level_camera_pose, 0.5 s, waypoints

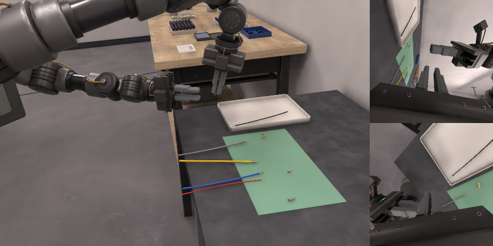R 65 370 913, -24 97 4, 93 24 -27, 4. L 1 370 889, 92 0 -38, 0 -100 0, 14. Camera 494, -4 46 89, 100 8 0
R516592478476597504593524473004 L500592472592500462500400500014

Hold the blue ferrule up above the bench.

R506590480474596504589526463000
